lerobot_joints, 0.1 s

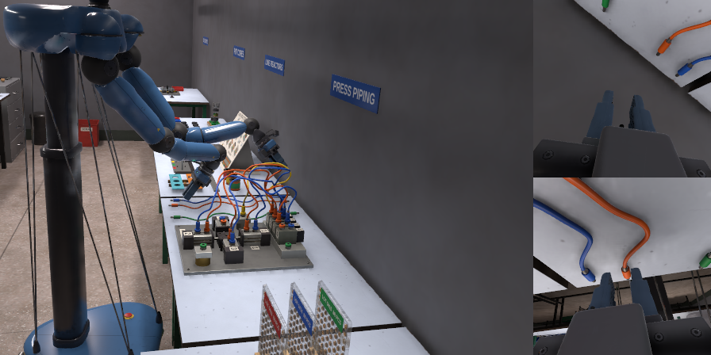R joints -47 37 42 20 -106 37, 331 165 848, -55 -11 -83, 20 -98 0, 24. L joints 9 27 76 19 -65 -162, 736 252 969, 65 -19 -73, -30 82 -48, 24. Torso joints 736. Base. Camera 472 -1861 1559, 9 95 -29, 100 -7 7
{"right_j1.pos": -47.3, "right_j2.pos": 36.7, "right_j3.pos": 42.1, "right_j4.pos": 20.0, "right_j5.pos": -106.4, "right_j6.pos": 36.8, "right_grip.pos": 26, "left_j1.pos": 8.8, "left_j2.pos": 27.3, "left_j3.pos": 76.3, "left_j4.pos": 18.6, "left_j5.pos": -64.8, "left_j6.pos": -162.0, "left_grip.pos": 25, "t1.pos": 736.0, "forward.pos": 0.0, "left.pos": 0.0, "turn_left.pos": 0.0}

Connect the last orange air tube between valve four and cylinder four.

{"right_j1.pos": -47.8, "right_j2.pos": 34.7, "right_j3.pos": 44.8, "right_j4.pos": 20.3, "right_j5.pos": -106.8, "right_j6.pos": 37.6, "right_grip.pos": 26, "left_j1.pos": 8.7, "left_j2.pos": 27.2, "left_j3.pos": 76.4, "left_j4.pos": 18.5, "left_j5.pos": -64.9, "left_j6.pos": -162.0, "left_grip.pos": 25, "t1.pos": 735.9, "forward.pos": -0.1, "left.pos": 0.1, "turn_left.pos": 0.0}
